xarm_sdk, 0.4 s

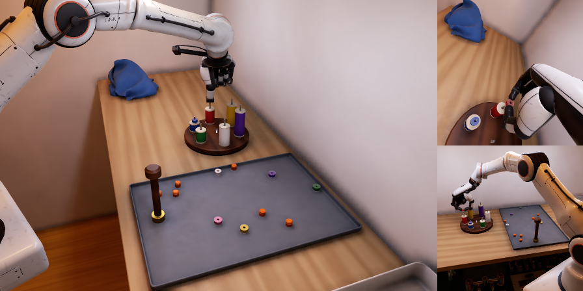R 835 132 115, 0 2 -100, 69 72 1, 5, tips 24 47 154, 25 84 156, 9 64 89, -14 60 80, -31 60 72. Base. Camera 112 -676 603, 58 62 -53, 73 -68 1
arm.set_servo_cartesian([835.0, 131.9, 114.5, 179.2, -0.5, 136.1])
arm.set_gripper_position(33)
arm.move_thumb(24.1, 47.3, 154.4)
arm.move_index(25.5, 83.9, 156.5)
arm.move_middle(9.4, 63.9, 89.2)
arm.move_ring(-14.0, 60.3, 79.8)
arm.move_little(-31.4, 59.7, 72.1)
base.move(0.0, 0.0, 0.0)

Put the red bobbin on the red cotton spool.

arm.set_servo_cartesian([839.2, 133.2, 102.2, 178.4, -0.1, 136.6])
arm.set_gripper_position(0)
arm.move_thumb(25.0, 52.2, 152.8)
arm.move_index(25.7, 79.4, 154.9)
arm.move_middle(9.4, 63.5, 89.4)
arm.move_ring(-14.4, 59.8, 79.9)
arm.move_little(-30.9, 59.7, 72.0)
base.move(-0.2, -0.2, 0.0)
